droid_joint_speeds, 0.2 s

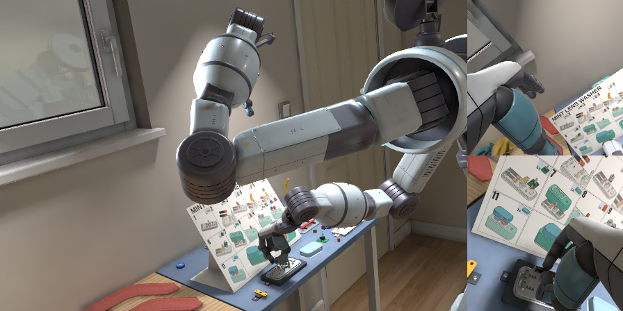R joints 43 4 -70 106 -10 -102 75, 499 206 48, 4 0 -100, 99 -13 4, 0, tips 25 43 132, 28 68 135, 9 56 79. L joints 86 60 -34 131 74 -109 55, 536 272 560, 0 0 -100, -100 0 0, 119, tips 22 14 152, 30 -130 154, 6 -130 154. Torso joints 533. Base. Camera -348 1169 740, 69 -69 -24, -72 -68 -14

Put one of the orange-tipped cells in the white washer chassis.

[-0.02, -0.07, 0.00, -0.14, -0.05, -0.02, 0.07, 1.00, 0.000, 0.000, 0.000, 0.000, 0.000, 0.000, 0.000, 0.000, 0.000, 0.01, -0.01, -0.01, 0.00, 0.00, -0.01, 0.01, 0.00, 0.000, 0.000, 0.000, 0.000, 0.000, 0.000, 0.000, 0.000, 0.000, 0.000, 0.000, 0.000, 0.00]
